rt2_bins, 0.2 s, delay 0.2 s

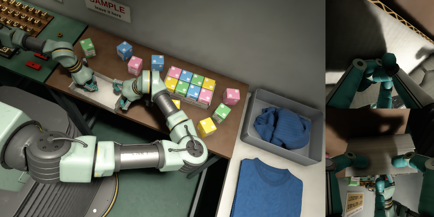R 403 -206 73, 4 55 -83, -79 53 31, 45, tips 0 -31 133, 27 15 133, -26 15 132. L 410 -60 -6, -2 -43 -90, 83 -52 23, 35, tips 0 -32 98, -16 8 123, 15 21 106. Base. Camera 5 -469 907, 44 8 -90, 36 -93 9

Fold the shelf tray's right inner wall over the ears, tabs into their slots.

0 128 130 121 126 157 86 175 128 128 128 128 128 128 128 128 128 128 128 128 128 128 128 218 128 128 128 128 128 128 127 128 128 128 128 128
